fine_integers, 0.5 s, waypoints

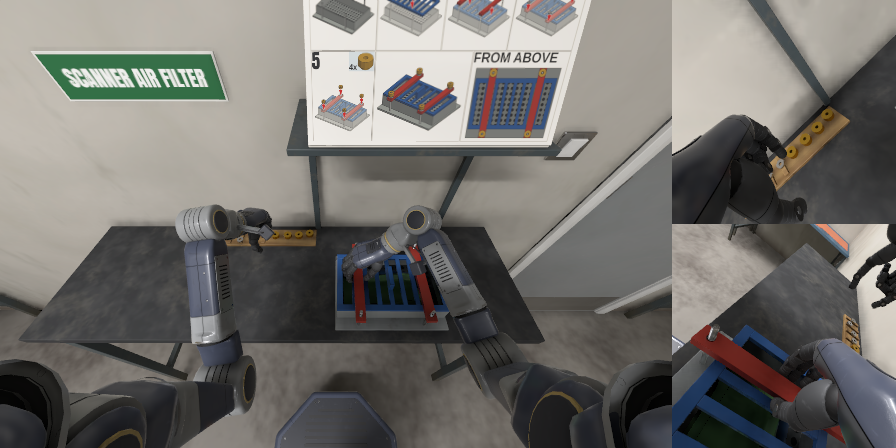R 441 -78 81, -6 2 -100, -4 100 2, 30, tips 15 39 124, 21 84 125, 5 84 126, -13 83 122, -28 82 109. L 518 201 158, 6 -2 -100, -98 20 -6, 33, tips 15 -12 124, 15 -78 125, 7 -44 74, -10 -40 67, -22 -39 60. Base. Head 0 49. Camera 112 0 685, 66 0 -75, 0 -100 0
44059,-7817,8087,579,-30841,-363,2990,1544,3943,12417,2078,8450,12539,460,8414,12573,-1323,8341,12173,-2774,8208,10897,51844,20103,15751,-19638,24062,-801,3330,1493,-1232,12433,1491,-7759,12539,652,-4366,7422,-990,-4033,6659,-2152,-3861,5969,0,0,0,10,8496

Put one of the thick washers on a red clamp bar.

44039,-7812,10514,580,-30841,-364,7248,1453,644,12425,2082,9300,12558,404,9226,12526,-1264,9144,12186,-2798,9066,10853,53640,20978,14182,-21712,22312,-659,2033,1485,-2223,12385,1495,-6953,12532,555,-4361,7416,-992,-4037,6599,-2147,-3879,5999,-5,-6,2,4,8494
